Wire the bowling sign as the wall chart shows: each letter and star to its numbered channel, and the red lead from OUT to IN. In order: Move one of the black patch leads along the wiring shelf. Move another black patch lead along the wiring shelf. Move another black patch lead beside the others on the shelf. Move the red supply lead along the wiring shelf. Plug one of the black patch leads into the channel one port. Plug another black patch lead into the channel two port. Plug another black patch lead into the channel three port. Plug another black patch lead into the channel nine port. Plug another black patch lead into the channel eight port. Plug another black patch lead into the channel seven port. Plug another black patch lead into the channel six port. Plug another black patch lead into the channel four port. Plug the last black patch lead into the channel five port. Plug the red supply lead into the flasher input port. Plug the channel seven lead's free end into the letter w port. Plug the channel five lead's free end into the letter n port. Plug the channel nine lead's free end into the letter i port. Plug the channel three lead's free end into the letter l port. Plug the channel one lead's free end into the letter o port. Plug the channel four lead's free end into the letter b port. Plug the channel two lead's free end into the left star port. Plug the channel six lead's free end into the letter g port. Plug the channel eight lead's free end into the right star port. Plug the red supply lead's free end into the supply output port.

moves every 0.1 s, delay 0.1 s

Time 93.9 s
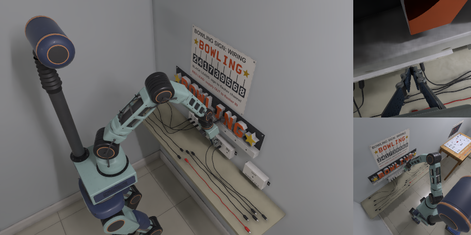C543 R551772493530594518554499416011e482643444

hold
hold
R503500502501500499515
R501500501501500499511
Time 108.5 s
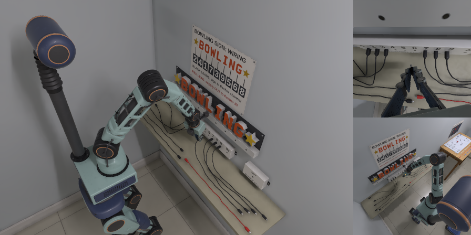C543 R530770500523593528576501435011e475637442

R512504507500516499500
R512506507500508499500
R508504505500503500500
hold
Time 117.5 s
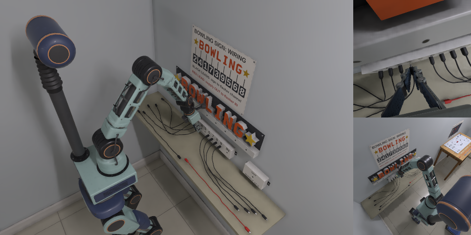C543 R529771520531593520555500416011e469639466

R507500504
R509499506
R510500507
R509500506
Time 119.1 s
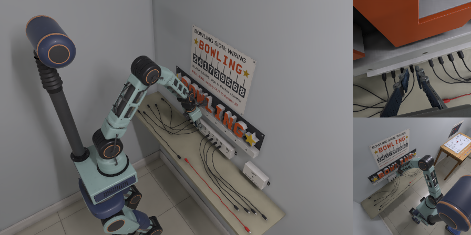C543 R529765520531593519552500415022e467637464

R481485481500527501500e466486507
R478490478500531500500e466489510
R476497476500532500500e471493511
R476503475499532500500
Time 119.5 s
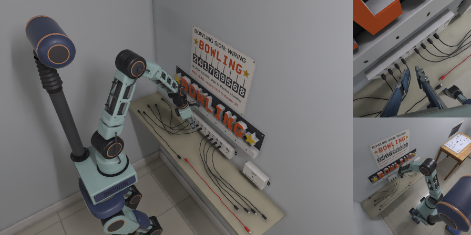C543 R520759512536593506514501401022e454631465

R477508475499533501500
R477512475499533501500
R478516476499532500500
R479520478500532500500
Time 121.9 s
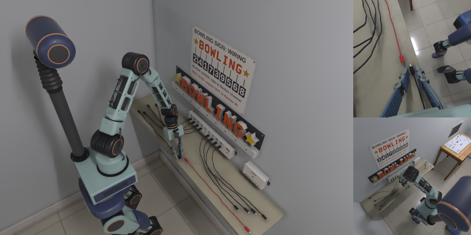C543 R501792488519594470415501448022e453647493

R500500500500500500479
hold
hold
hold
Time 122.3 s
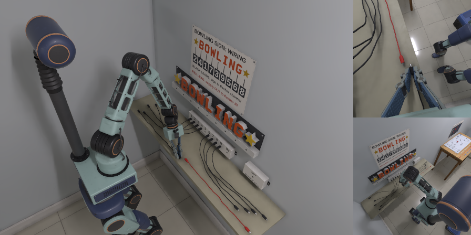C543 R501792488519594470415501448011e453647493

hold
hold
R501490501500498500500
R502480501500495500500
R504477503500487500500
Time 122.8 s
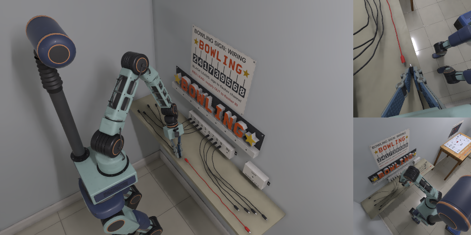C543 R501789488520594471416501446011e453646492

R507479506499478500500
R510480509499473500500
R514480511500470499500
R516481512500469500500
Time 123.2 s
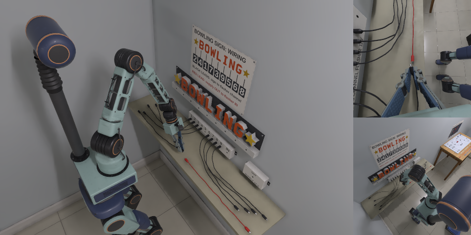C543 R505779491529593479439501421011e448639484

R517483513500468500500
R519485515500468500500
R520487517500469500500
R522490517500469500500
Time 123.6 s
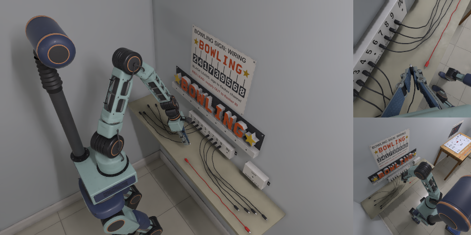C543 R513771498536593496489500401011e450633473

R523493517501468500500
R522496517501468500500
R521498517501468500500
R519501515501472500500
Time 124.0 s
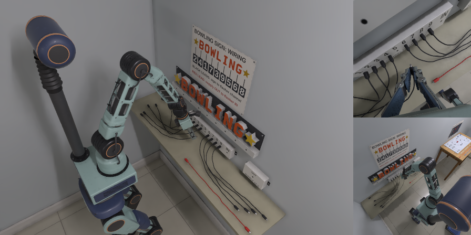C543 R522769504535593511531500405011e457633465

R518502513501478500500
R515505512500487500500
R514507511500494500500
R509505506
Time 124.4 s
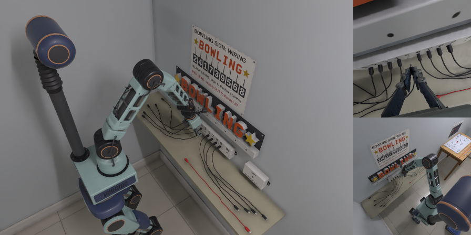C543 R530771510530593520556500417011e472638456

R503502501
hold
hold
hold
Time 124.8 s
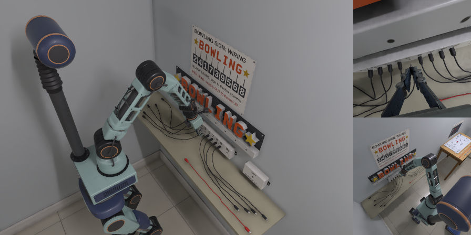C543 R531772511530593520556500417011e473638456

R504500503
R508499506
R508500506
R507500505
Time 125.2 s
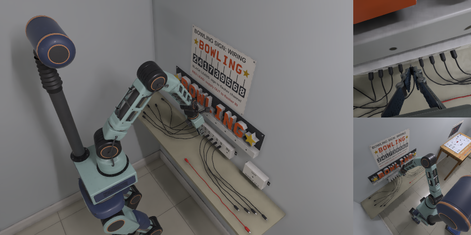C543 R533771512530593520556500417011e474639457

R506500504
R507499505
R509499506
R510500507
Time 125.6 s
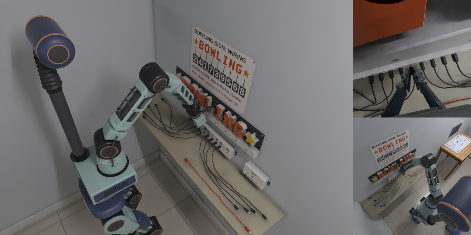C543 R535771514529594519556500417011e476641457

R509500507
hold
hold
R503499502502499498514
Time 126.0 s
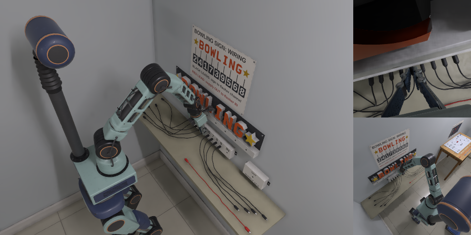C543 R536772514529594519556500417011e477642457

R500499501502499498511
R499500499
R500498499
R497490497
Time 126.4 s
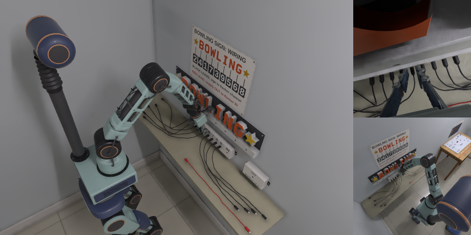C543 R536771514530593521557500418025e476641457

R494481495500499500500
R491477490499490500500
R488478485499481500500
R486485478500474501500e505497443
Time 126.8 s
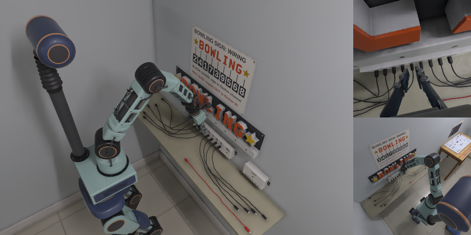C543 R532762510527593524568499427022e472636446

R484491473500469501500
R485497470501468501500
R484503470501468501500
R484508470501467500500
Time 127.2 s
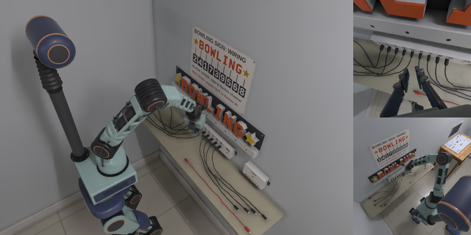C543 R526760499515593532591499459022e475637426

R485513470500467500500
R487516472500468501500
R488519474500468501500
R489522475500469501500
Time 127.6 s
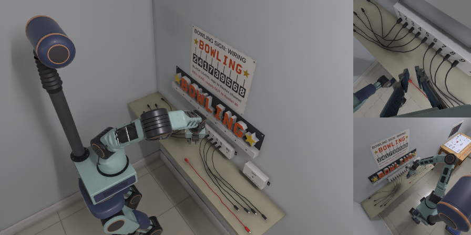C543 R519767485495594535599499514022e482653399

R490524478500470500500
R492524482500473500500e515533484
R493523486499478500500e513528490
R496522491499488500500e510519497
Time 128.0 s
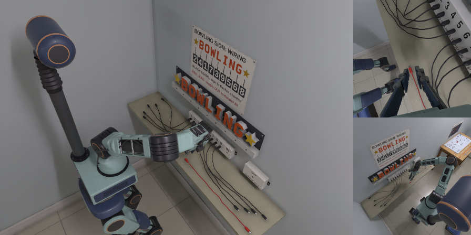C543 R516776477483593531587500549022e487665392

R497520495
R499512498500499500500
hold
hold
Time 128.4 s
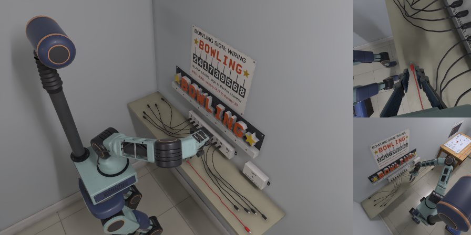C543 R515783475480593530583500555022e490671391

hold
R499505501500499500500
R498511503500498500500
R498516503
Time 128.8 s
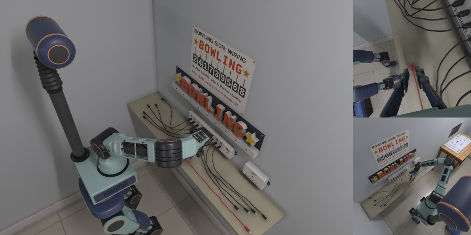C543 R515785475480593529583500556022e491672391

R498517502
R498514503
R498510504
R498505503
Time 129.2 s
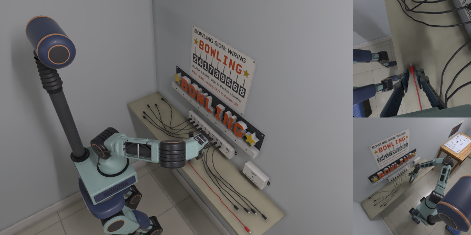C543 R514792477479593529582500557022e494675393

R499502501
hold
R500501500500499500500
hold
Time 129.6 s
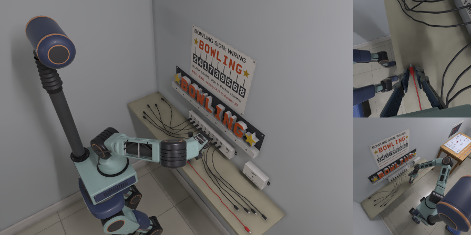C543 R514792477480593529582500557022e494675394

hold
R500500500500500500490
R500500500500500500490
R500500500500500500490
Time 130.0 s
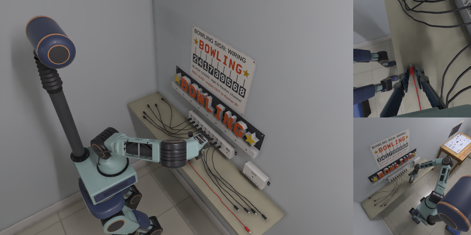C543 R514792477480594529582500557018e495675394

R500500500500500500487
hold
hold
hold
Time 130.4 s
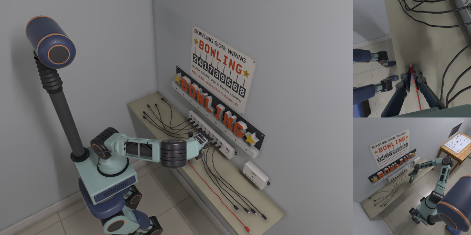C543 R514792477480594529582500557011e495675394

hold
R500489499500502500500
R502479499500505500500
R506475497500513500500
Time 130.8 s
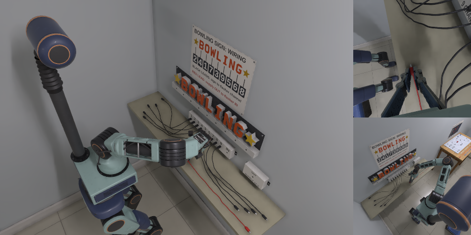C543 R514789477480594529583500555011e494674393

R510477496500521500500
R516476494500527500500e480475495
R520476492500530501500e480474498
R524478491500531501500e480473504
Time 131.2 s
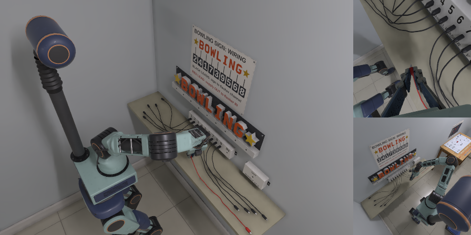C543 R519778475492594534597500525011e486663392

R526482491500531500500
R530485491500532500500
R531488492500531500500
R532492493500531499500
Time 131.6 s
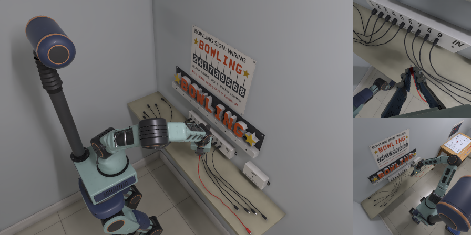C543 R531770471508594535597500477011e478652396

R534495495499531499500
R533498497499531500500
R533501499500531500500
R529503501500527499500
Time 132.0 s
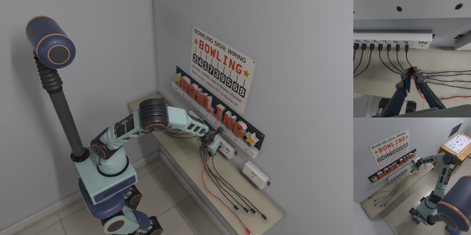C543 R548769469524593526572501431011e479644413

R525504502499521499500
R521506504499512499500
R517507506
R510506504
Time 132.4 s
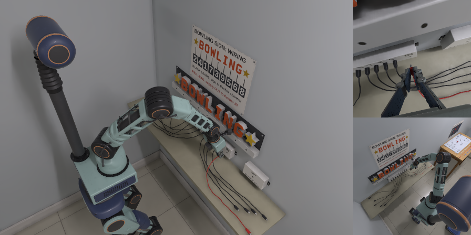C543 R556771471530593520557500418011e482644423

R504502501500500500500
hold
R499500500
hold
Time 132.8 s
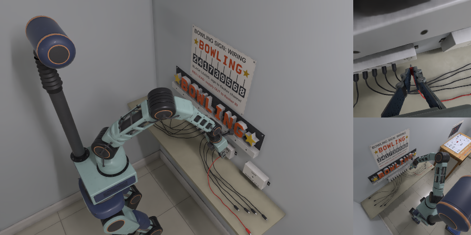C543 R558772471530593520557500417011e484645424

hold
R504500503500498500500
R508500506500496500500
R509500506
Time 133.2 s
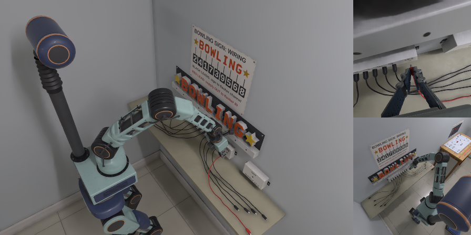C543 R560772473529593521559500419011e485647423

R508500505
R506500505
R506500504
R508499507e505505500
